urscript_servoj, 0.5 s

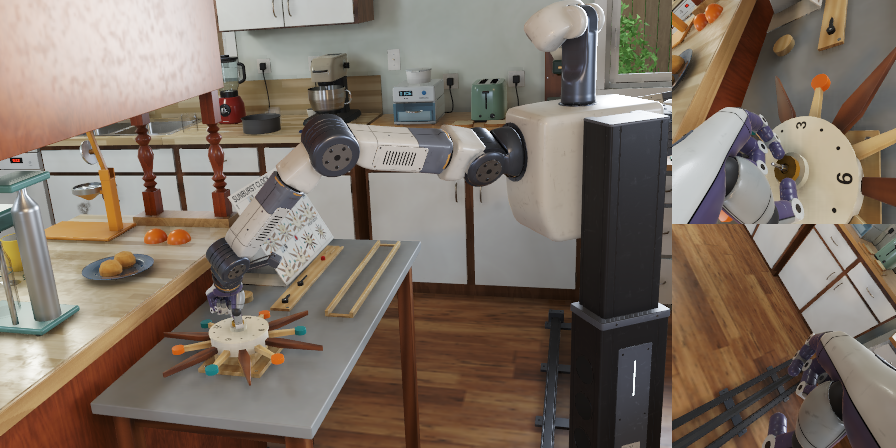R joints 103 70 -109 127 55 -64 67, 499 -270 1017, 0 0 -100, 100 0 0, 27, tips 16 18 107, 16 76 107, 6 44 74, -10 41 66, -22 39 60. L joints 24 107 -94 69 25 40 71, 219 759 888, -1 0 -100, -100 -3 1, 12, tips 17 -28 106, 18 -65 108, 6 -45 63, -10 -43 56, -22 -42 51. Torso joints 733. Base. Camera -1326 917 1593, 92 -24 -30, -28 -96 -8
servoj([1.7950, 1.2198, -1.9022, 2.2131, 0.9686, -1.1088, 1.1667]) # right
rq_move(184) # right
set_thumb([0.016, 0.018, 0.107]) # right
set_index([0.016, 0.076, 0.107]) # right
set_middle([0.006, 0.044, 0.074]) # right
set_ring([-0.010, 0.041, 0.066]) # right
set_little([-0.022, 0.039, 0.060]) # right
servoj([0.4210, 1.8728, -1.6328, 1.2032, 0.4380, 0.7015, 1.2378]) # left
rq_move(223) # left
set_thumb([0.017, -0.028, 0.106]) # left
set_index([0.018, -0.065, 0.108]) # left
set_middle([0.006, -0.045, 0.063]) # left
set_ring([-0.010, -0.043, 0.056]) # left
set_little([-0.022, -0.042, 0.051]) # left
set_torso([0.733])
set_base([0.000, 0.000, 0.0000])

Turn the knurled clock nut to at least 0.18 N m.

servoj([1.7947, 1.2196, -1.9024, 2.2122, 0.9686, -1.1080, 1.1665]) # right
rq_move(185) # right
set_little([-0.021, 0.039, 0.060]) # right
servoj([0.4740, 1.5050, -1.4046, 0.4604, -0.2026, 1.5621, 0.8356]) # left
rq_move(255) # left
set_thumb([0.018, -0.034, 0.104]) # left
set_index([0.019, -0.058, 0.105]) # left
set_middle([0.006, -0.044, 0.063]) # left
set_ring([-0.010, -0.044, 0.055]) # left
set_little([-0.021, -0.042, 0.051]) # left
set_base([0.000, 0.000, 0.0002])
